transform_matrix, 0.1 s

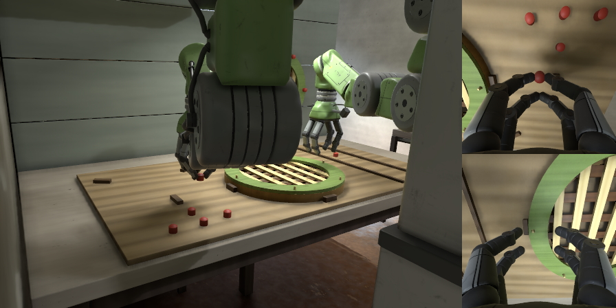R 525 -404 94, 0 0 -100, 0 100 0, 52, tips 18 -34 146, 18 34 147, -18 35 146, -18 -34 147. L 497 46 90, -1 1 -100, 0 100 1, 13, tips 19 15 146, 18 -14 147, -18 -4 146, -18 7 146. Base. Camera -240 411 350, 82 -51 -25, -52 -85 3
right matrix: -1.000 0.000 -0.002 0.525 0.000 1.000 0.000 -0.404 0.002 0.000 -1.000 0.094; gripper: 0.052; thumb: 0.018 -0.034 0.146; index: 0.018 0.034 0.147; middle: -0.018 0.035 0.146; ring: -0.018 -0.034 0.147
left matrix: -1.000 0.000 -0.007 0.497 0.000 1.000 0.010 0.046 0.007 0.010 -1.000 0.090; gripper: 0.013; thumb: 0.019 0.015 0.146; index: 0.018 -0.014 0.147; middle: -0.018 -0.004 0.146; ring: -0.018 0.007 0.146
base: 0.000 0.000 0.000

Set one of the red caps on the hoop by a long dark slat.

right matrix: -1.000 0.000 -0.002 0.524 0.000 1.000 0.000 -0.404 0.002 0.000 -1.000 0.094; index: 0.018 0.035 0.146
left matrix: -1.000 0.001 -0.001 0.516 0.001 1.000 0.002 -0.006 0.001 0.002 -1.000 0.090; gripper: 0.000; thumb: 0.019 0.005 0.143; index: 0.018 0.001 0.141; middle: -0.018 0.008 0.140; ring: -0.018 -0.005 0.140
